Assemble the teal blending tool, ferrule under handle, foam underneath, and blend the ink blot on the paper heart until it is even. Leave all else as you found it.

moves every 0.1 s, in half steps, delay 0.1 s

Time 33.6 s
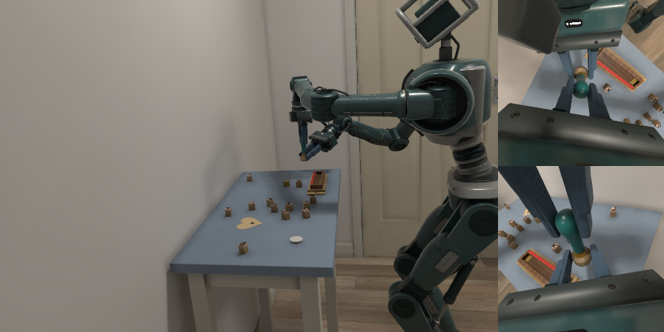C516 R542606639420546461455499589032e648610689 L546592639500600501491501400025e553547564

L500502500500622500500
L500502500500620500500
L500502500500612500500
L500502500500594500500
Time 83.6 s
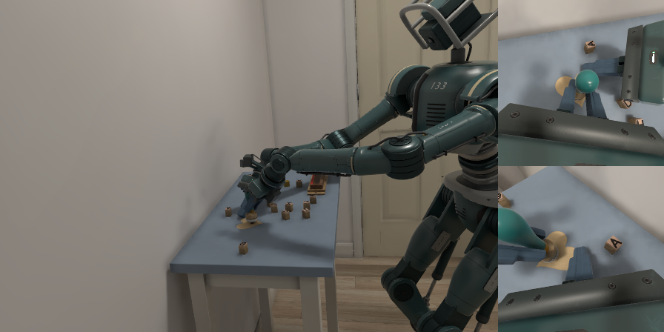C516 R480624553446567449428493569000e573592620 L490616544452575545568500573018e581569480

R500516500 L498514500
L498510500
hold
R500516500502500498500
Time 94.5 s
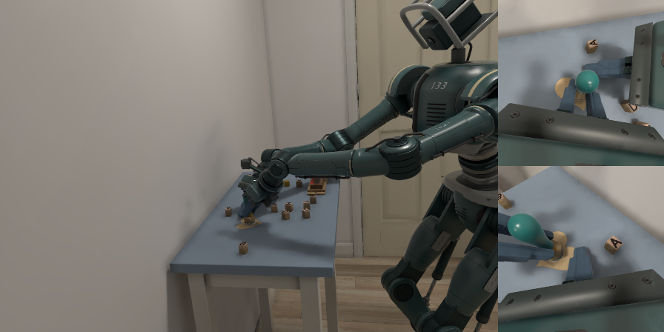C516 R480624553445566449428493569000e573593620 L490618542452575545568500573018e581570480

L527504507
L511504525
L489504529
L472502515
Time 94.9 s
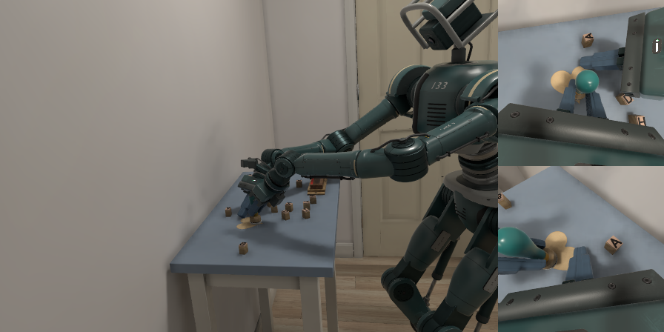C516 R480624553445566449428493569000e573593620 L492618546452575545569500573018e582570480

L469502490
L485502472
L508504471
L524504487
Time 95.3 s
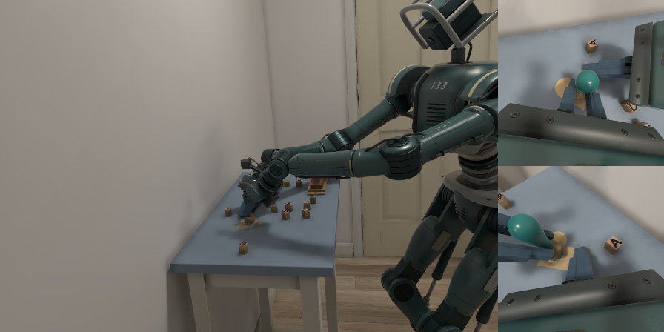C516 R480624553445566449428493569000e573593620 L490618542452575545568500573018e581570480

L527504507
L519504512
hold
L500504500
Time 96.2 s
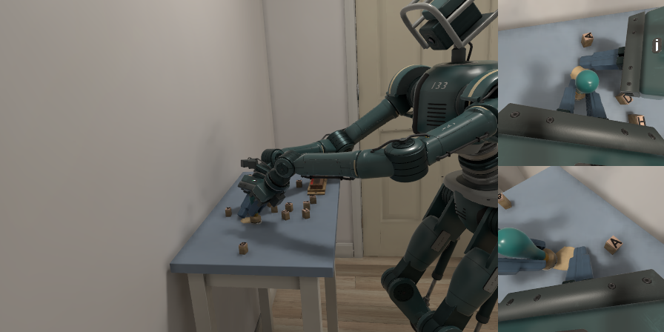C516 R480624553445566449428493569000e573593620 L492618546452575545569500573018e582570480

L469502490
L485502472
L508504471
L524504487
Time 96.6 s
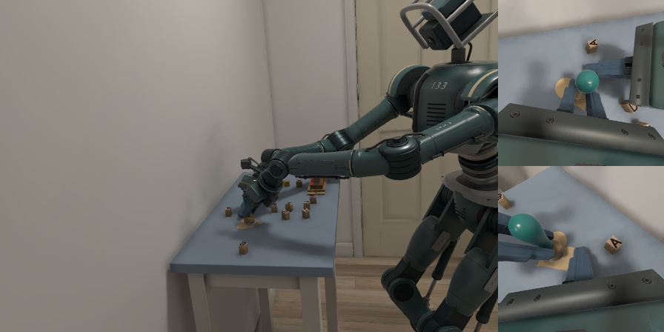C516 R480624553445566449428493569000e573593620 L489618543452575545569500573018e581570482

L527506507
L511504525
L488502531
L472502515
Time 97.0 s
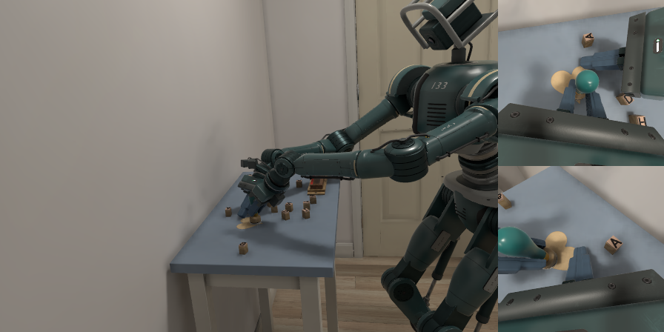C516 R480624553445566449428493569000e573593620 L492618546452575545569500573018e582570480

L469502490
L485502472
L508504471
L524504487
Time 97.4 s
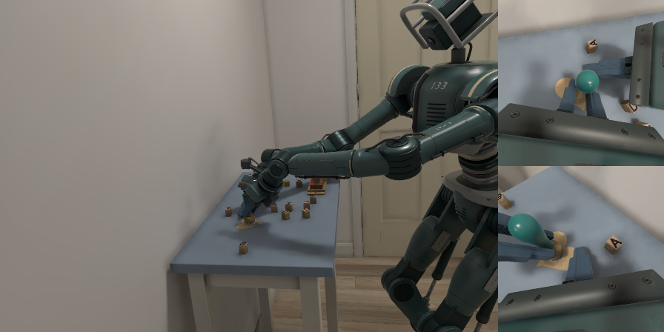C516 R480624553445566449428493569000e573593620 L490618542452575545569500573018e581570480

L527506507
L511504525
L489504529
L472502515
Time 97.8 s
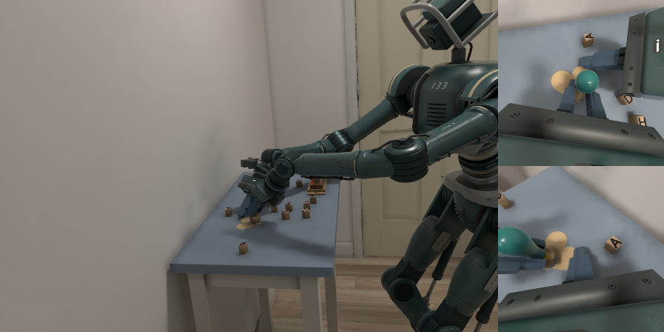C516 R480624553445566449428493569000e573593620 L492618546452575545569500573018e582570480

L469502492
L485502472
L508504471
L524504485
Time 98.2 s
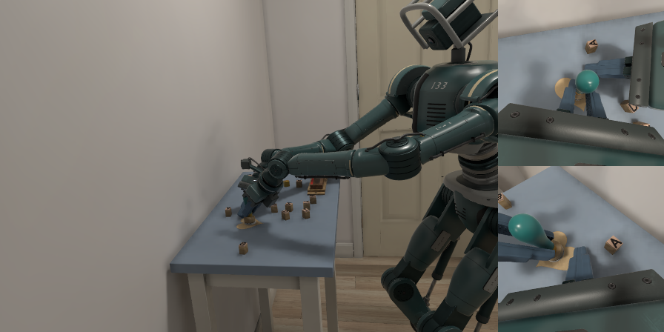C516 R480624553445566449428493569000e573593620 L490618542452575545568500573018e581570480

L527504509
L511504525
L488504531
L472504515
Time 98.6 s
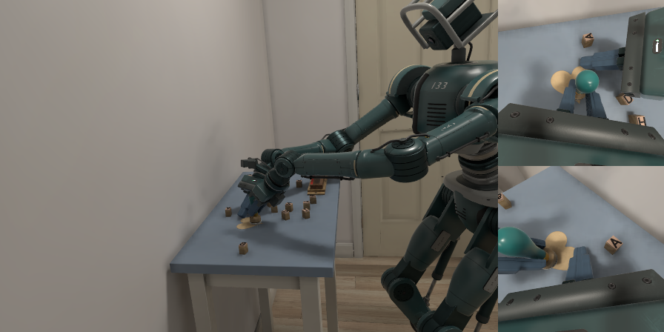C516 R480624553445566449428493569000e573593620 L492618546452575545569500573018e582570480

L469502490
L485502472
L506504470
L522504486
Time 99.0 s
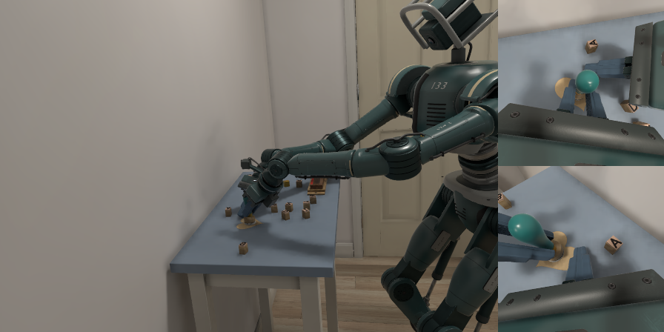C516 R480624553445566449428493569000e573593620 L489618543452575545569500573018e581570480

L527504507
L513504526
L490504529
L472504515
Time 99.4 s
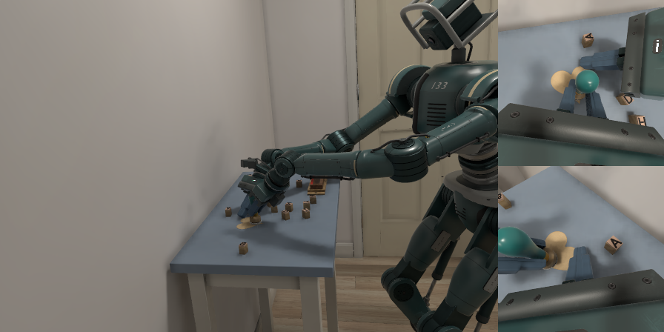C516 R480624553445566449428493569000e573593620 L493618545452575545568500573018e582570478

L469502490
L485502472
L506504470
L522504486
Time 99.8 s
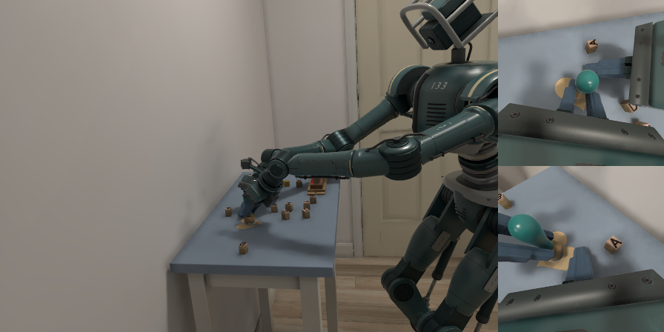C516 R480624553445566449428493569000e573593620 L489618542452575545569500573018e581570480

L527504509
L513504526
L489504529
L472502513
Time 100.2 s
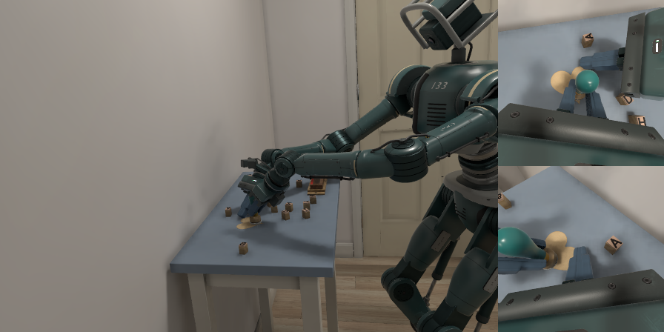C516 R480624553445566449428493569000e573593620 L493618545452575545568500573018e582570478

L469502490
L485502472
L508504471
L524504487
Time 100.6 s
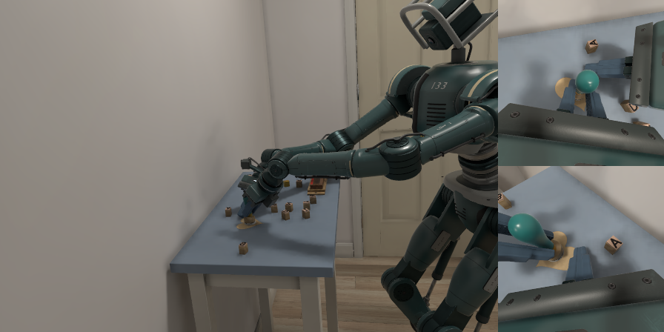C516 R480624553445566449428493569000e573593620 L490618542452575545569500573018e581570480

L527506509
L511504527
L489504529
L472502513
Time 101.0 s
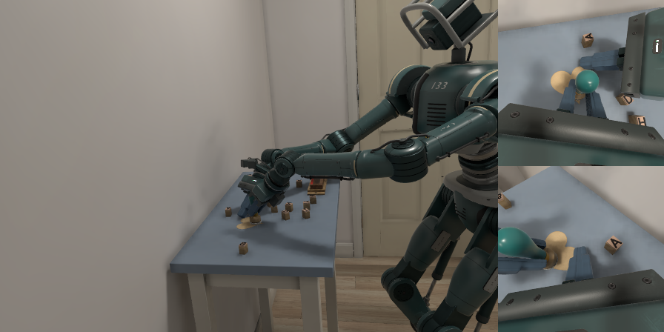C516 R480624553445566449428493569000e573593620 L492618546452575545569500573018e582570480

L469502490
L485502472
L506504470
L509504477
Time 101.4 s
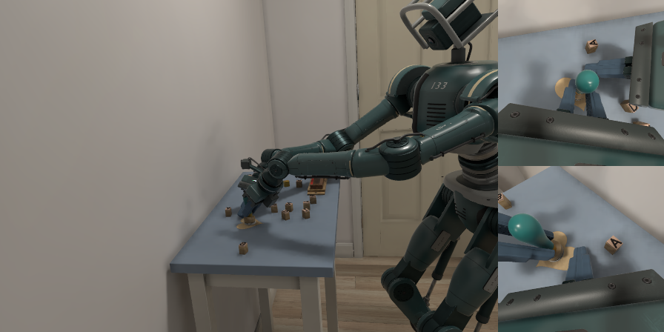C516 R480624553445566449428493569000e573593620 L489618542452575545569500573018e581570480

hold
hold
hold
L513504508
L522504519
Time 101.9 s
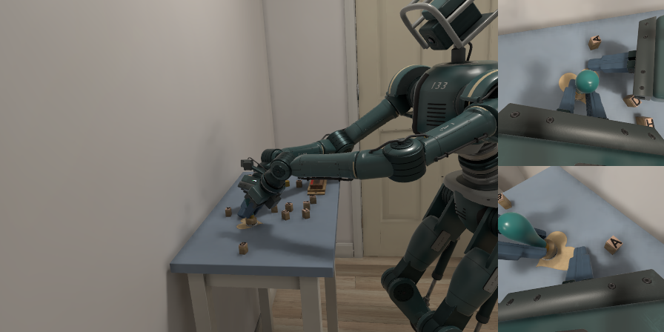C516 R480624553445566449428493569000e573593620 L490618541452575545568500573018e582570478

L511504527
L490504531
L474502517
L469502492
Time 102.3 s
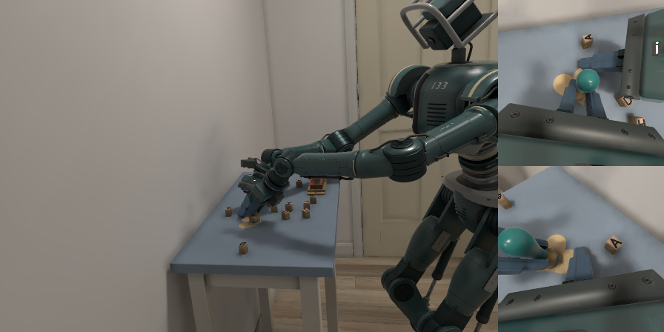C516 R480624553445566449428493569000e573593620 L491618546452575545569500573018e581570482

L483502472
L506504470
L524504487
L527506509
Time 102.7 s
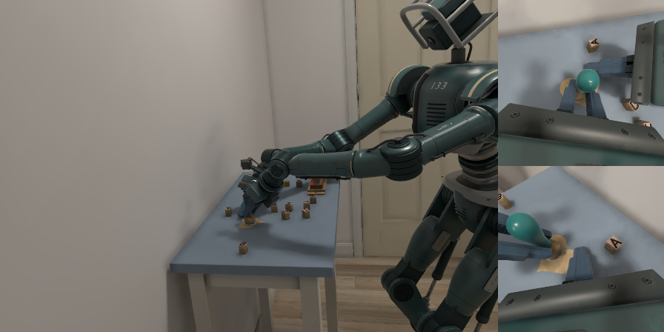C516 R480624553445566449428493569000e573593620 L490618542451575545568500573018e582570478

L511504525
L490504529
L474502517
L468502494
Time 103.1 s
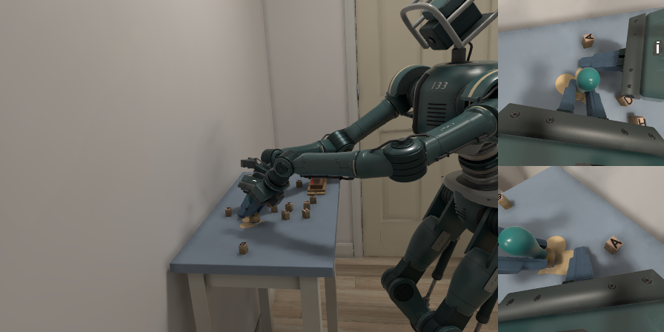C516 R480624552445566449428493569000e573593620 L492618546452575545568500573018e581570481

L483502476
L506504470
L522504484
L527506507
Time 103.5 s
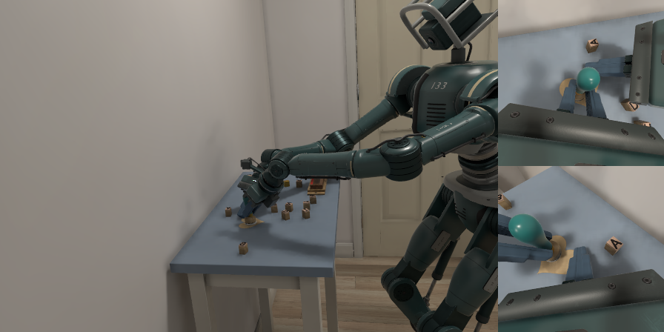C516 R480624552445566449428493569000e573593620 L489618543452575546569500573018e581570480

L513506528
L490504531
L474502517
L468502494
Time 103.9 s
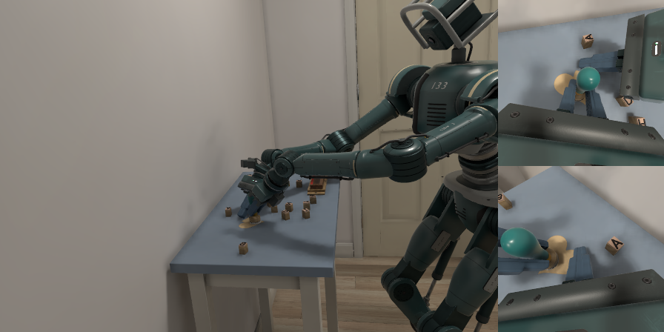C516 R480624552445566449428493569000e573593620 L491618546452575545568500573018e581570481

L485504476
L506504470
L522504484
L527504507
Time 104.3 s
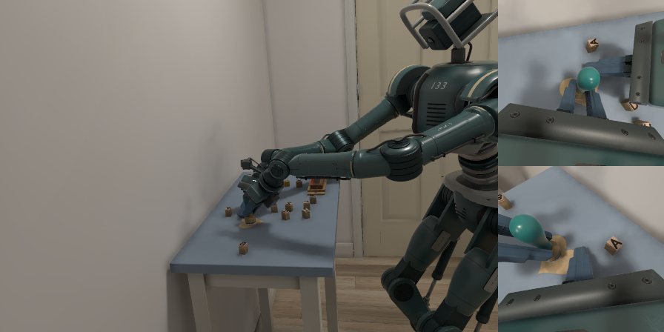C516 R480624552445566449428493569000e573593620 L490618542451575545568500573018e582571478

L511504525
L490504531
L474504517
L470502496
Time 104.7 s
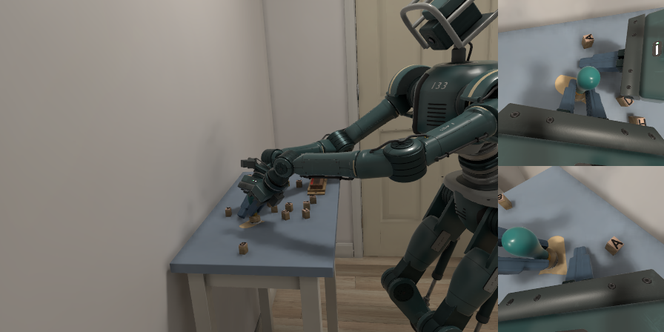C516 R480624552445566449428493569000e573593620 L492618545452575545568501573018e582570480

L485506476
L504506470
L520506484
L526506505
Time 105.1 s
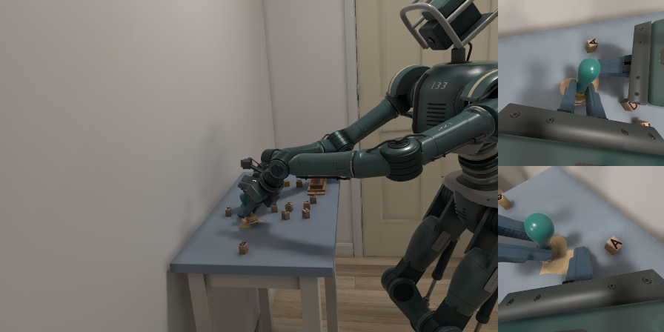C516 R480624552445566449428493569000e573593620 L490618542451575546569500573017e582571478

L513506526
L492506531
L474504517
L468504494
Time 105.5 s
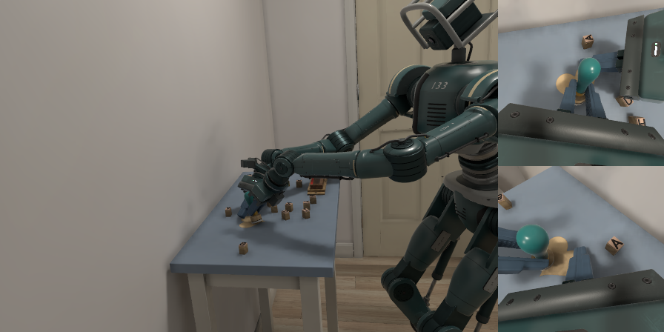C516 R480624552445566449428493569000e573593620 L491618546452575545568501573017e581570481

L483504476
L506506470
L522506484
L525506507e507494477
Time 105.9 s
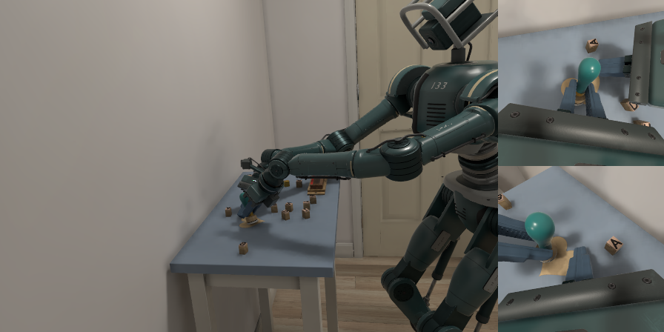C516 R480624552445566449428493569000e573593620 L490618542451575546569500573017e582571478

L511506525
L492504531
L476504519
L468504496
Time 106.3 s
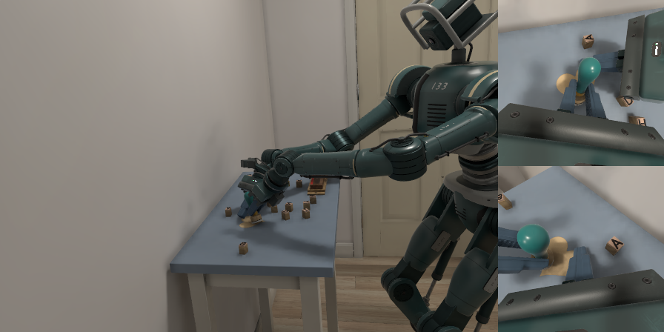C516 R480624552445566449428493569000e573593620 L492618546452575545568501573017e581569481

L483506476
L504506470
L518504484
L521504507
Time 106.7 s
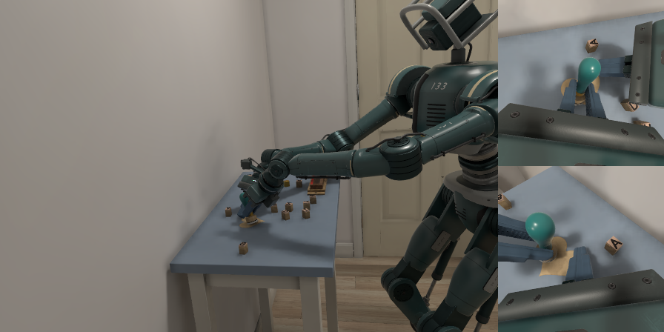C516 R480624552445566449428493569000e573593620 L489618543452575546569500573017e581570480

L508504519
L494504517
L491504509
L492504501
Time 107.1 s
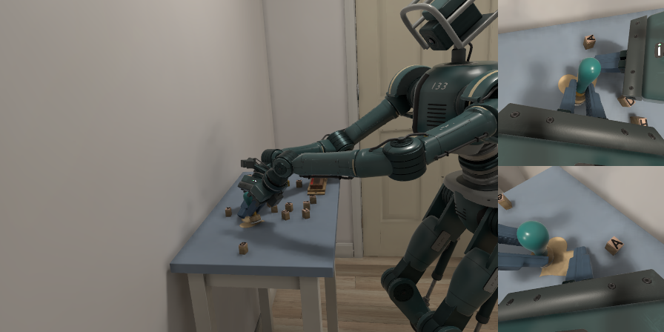C516 R480624552445566449428493569000e573593620 L491618544452575545568500573017e581570479

L494506499
L494506499
hold
hold
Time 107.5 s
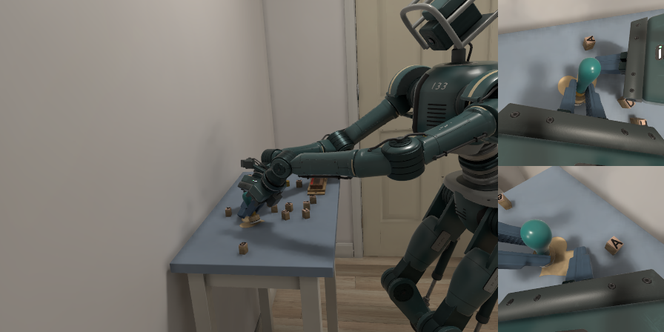C516 R480624552445566449428493569000e573593620 L491618544452575545569500573017e581570480

L495490493
L495476487502500502500
L497476475509500511500
L500486468518500518500
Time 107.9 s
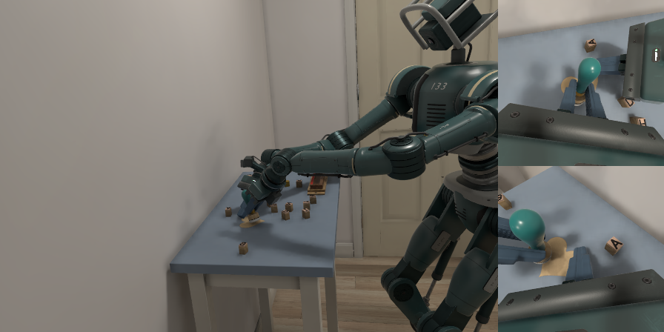C516 R480624552445566449428493569000e573593620 L491614542450573547569501573017e583569476

L501498462521500523500
L499502462523502523500
L498504464521502523500
L498502468520500520500
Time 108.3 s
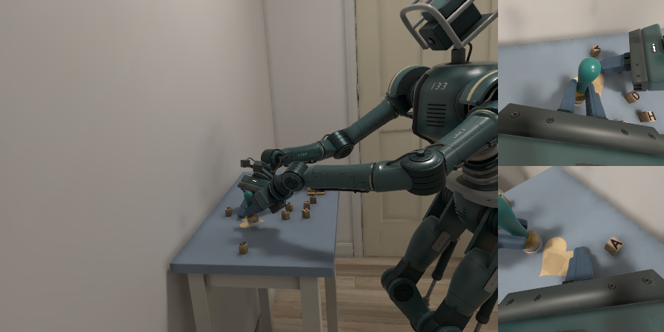C516 R480624552445566449428493569000e573593620 L491614534441557557569500573017e588575468

L499502476514500516500
L500502484509500511500
L499502494505500507500
hold
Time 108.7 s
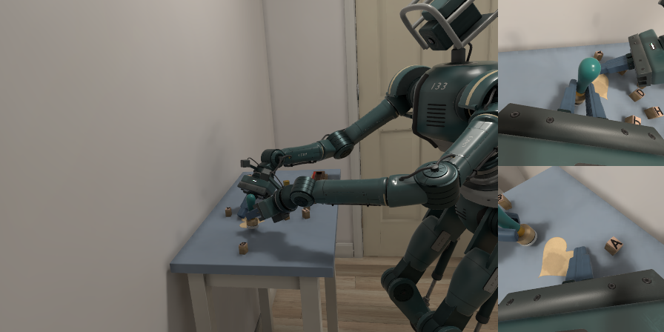C516 R480624552445566449428493569000e573593620 L491614530435545561569500573017e595582464

L498502500
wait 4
L498502500
hold
hold
hold
R502502502 L498508500500500498500
R502486502 L498514500498500498500
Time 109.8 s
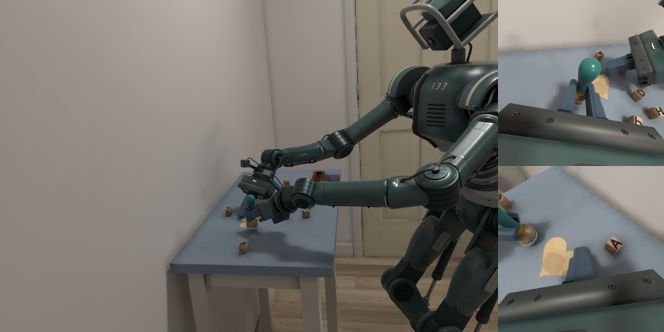C516 R480624552445566449428493569000e573593620 L490614530435544561569500573017e594583464

R503466504 L500514500
R505448509500500500540 L500512500498500498500
R521442531500504498540 L500512500
R536442553500508496540 L500510502
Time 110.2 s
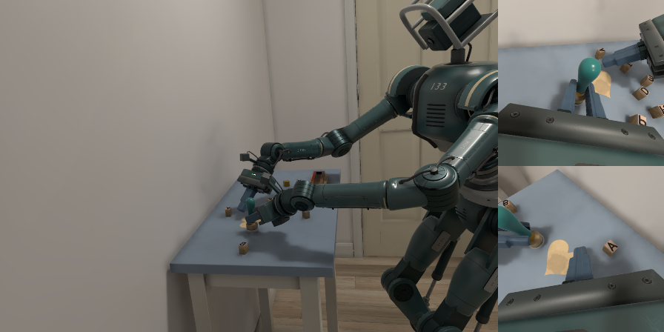C516 R481618553446567449428493569000e572591622 L490617529435546561569500573017e594583465

R552448571500510496540e522516571
R559456578501512494532 L500504502498500500500
R563462582501514492500
R563464584503514492500 L500502500
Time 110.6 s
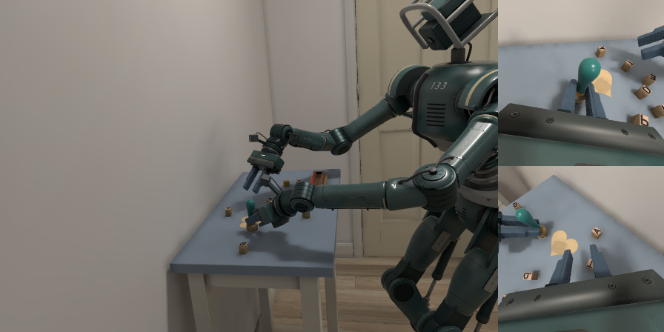C516 R493606568444569454433495574041e578594640 L490618530436547561569500573017e594583465

R562462586503514494500
R562462586501514494500
R564464586501514492500
R565468584501514492500
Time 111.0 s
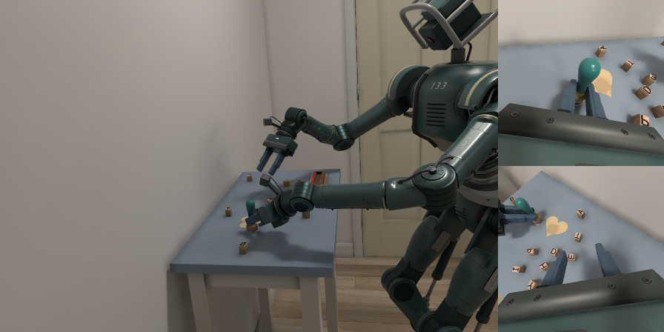C516 R506597586442572461441496580050e585593655 L490618530435547561569500573017e594583465

R566474586501516492500
R566484588499516492500
R564496586499514492500
R561508582501512494500
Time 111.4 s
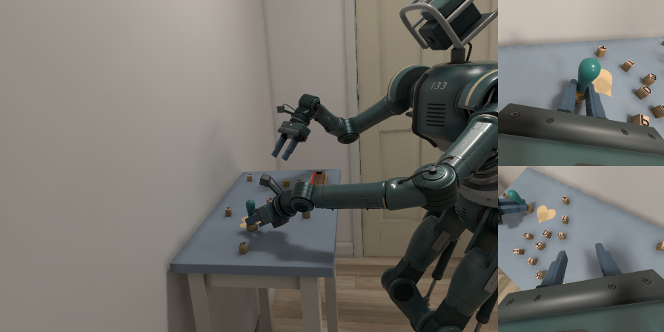C516 R518592601442574467449498586050e592591667 L490618530435547561569500573017e594583465

R547512562501510494500
R531510540500506496500
R516506520
hold
